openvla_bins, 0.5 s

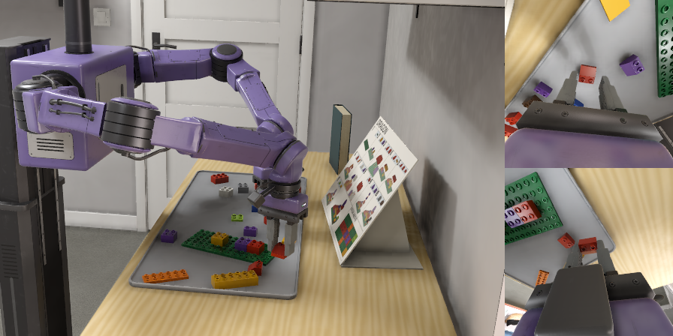R 62 169 1343, -3 95 31, 85 19 -49, 31. L 51 107 1638, -3 95 31, -87 12 -47, 42. Base. Camera 655, 3 -95 -31

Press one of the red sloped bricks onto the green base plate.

124 116 147 130 57 105 0 128 128 128 128 128 128 113 128 128 128
